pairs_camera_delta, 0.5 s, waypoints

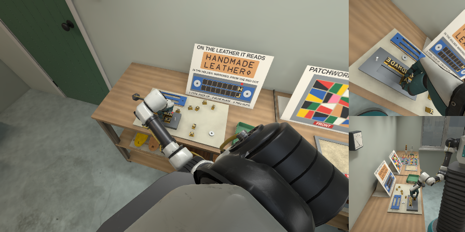R -64 -6 818, -4 68 74, 29 -70 66, 5, tips 15 32 124, 16 60 125, 7 45 62, -10 43 56, -22 42 51. Base. Head -38 55. Camera 739, 0 -57 -82

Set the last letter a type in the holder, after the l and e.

position x=+2 y=+9 z=+10 grip=-5 thumb thumb_x=+2 thumb_y=+17 thumb_z=-6 index index_x=+3 index_y=-17 index_z=-7 middle middle_x=+0 middle_y=+0 middle_z=+0 ring ring_x=+0 ring_y=+0 ring_z=+0 little little_x=+0 little_y=+0 little_z=+0 | base forward=+0 left=+0 turn_left=+0.0
